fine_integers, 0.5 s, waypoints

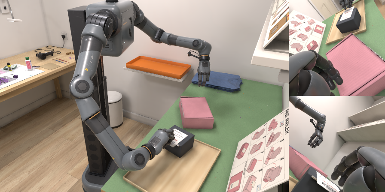R 404 -362 92, 41 65 -64, 34 54 77, 27, tips 17 24 123, 25 68 124, 6 67 124, -13 41 67. L 547 137 163, 0 0 -100, -16 99 0, 24, tips 16 -26 124, 25 -67 124, 6 -68 125, -13 -40 66. Base. Camera 461 -1123 741, -18 86 -49, 98 21 1
40405,-36194,9249,7296,25456,11954,2696,1709,2401,12337,2545,6814,12443,560,6681,12442,-1314,4071,6680,54704,13721,16295,-2563,31305,41,2436,1628,-2627,12395,2532,-6674,12438,560,-6751,12468,-1310,-4016,6641,0,0,0

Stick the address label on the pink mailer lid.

40393,-36203,9256,7304,25461,11965,1237,1713,3136,12343,2511,6053,12445,560,5761,12447,-1316,4070,6689,54690,13724,16304,-2565,31308,41,2483,1634,-2592,12401,2509,-6698,12442,560,-6772,12475,-1312,-4016,6652,-1,-1,1
